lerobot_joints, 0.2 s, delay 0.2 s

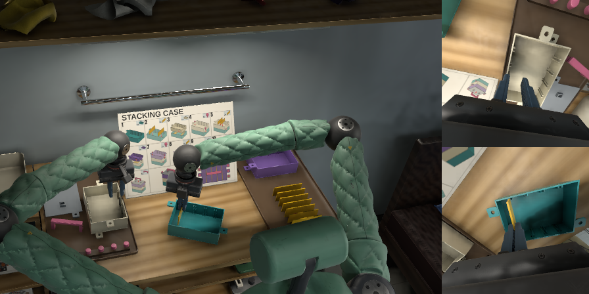R joints 109 19 -100 110 -75 80 -65, 632 114 90, 0 0 -100, -45 -89 0, 2. L joints 124 54 -122 110 106 -80 51, 729 316 96, 0 0 -100, -3 100 0, 25. Torso joints 444. Camera -627 538 1455, 71 -30 -64, -30 -95 11
{"right_j1.pos": 108.9, "right_j2.pos": 18.7, "right_j3.pos": -100.2, "right_j4.pos": 109.6, "right_j5.pos": -75.1, "right_j6.pos": 80.4, "right_j7.pos": -65.1, "right_grip.pos": 2, "left_j1.pos": 123.8, "left_j2.pos": 54.0, "left_j3.pos": -122.5, "left_j4.pos": 109.8, "left_j5.pos": 106.4, "left_j6.pos": -79.6, "left_j7.pos": 50.6, "left_grip.pos": 23, "t1.pos": 444.4}

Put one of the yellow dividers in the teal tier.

{"right_j1.pos": 108.4, "right_j2.pos": 18.6, "right_j3.pos": -100.6, "right_j4.pos": 109.7, "right_j5.pos": -75.7, "right_j6.pos": 80.0, "right_j7.pos": -64.9, "right_grip.pos": 0, "left_j1.pos": 123.8, "left_j2.pos": 54.0, "left_j3.pos": -122.5, "left_j4.pos": 109.8, "left_j5.pos": 106.4, "left_j6.pos": -79.6, "left_j7.pos": 50.6, "left_grip.pos": 23, "t1.pos": 444.4}
